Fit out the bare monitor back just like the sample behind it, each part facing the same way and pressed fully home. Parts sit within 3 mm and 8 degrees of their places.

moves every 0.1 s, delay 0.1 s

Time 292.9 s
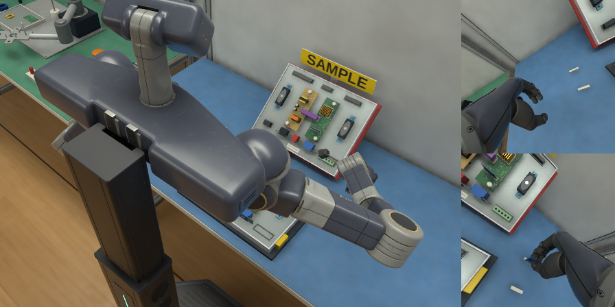C547 R597766462500600500564500576000t515538624i523552625m506553625r490543556l478541551e586688366 L450757548500600500455500411029t515475625i523431625m507431626r490460566l479461559e388726468

R446500510e497520514
R446500508e497519518
R446500506e495522519
R446500503500501500500e493523521
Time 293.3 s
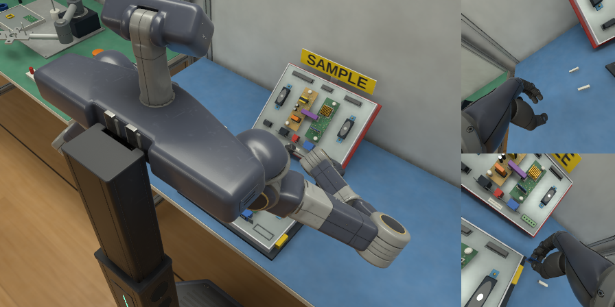C547 R573766466500600500565500576000t515538624i524552625m506553625r490543556l478541551e584698372 L449757548500600500455500411029t515475625i523431625m507431626r490460566l479461559e388726468

R446500501e492523522
R445501499e490524524
R445501496e488524525
R446501494e485524526
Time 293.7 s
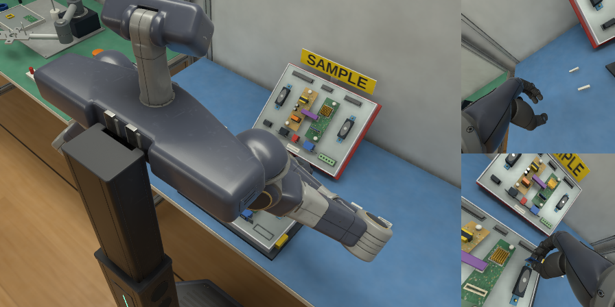C547 R549766466500600501565499576000t515538624i524552625m506553625r490543556l478541551e580708381 L449757548500600500455500411029t515475625i523431625m507431626r490460566l479461559e388726468

R449504492e482525525
R454508492e481523522
R468514493
R482519495
